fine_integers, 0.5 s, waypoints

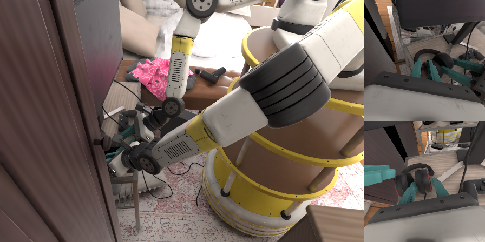R 706 163 65, 74 20 -65, 26 -97 0, 51. L 727 265 103, 66 -38 -65, -51 -86 -2, 18. Camera 533 724 734, -7 -73 -68, -99 -1 10
70622,16313,6481,-27313,-3538,-12638,5070,72735,26482,10311,25781,-7174,11992,1835

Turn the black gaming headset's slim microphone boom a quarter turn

66221,15219,14356,-26834,-4675,-12416,6770,66671,29851,16159,25737,-7219,12065,4535
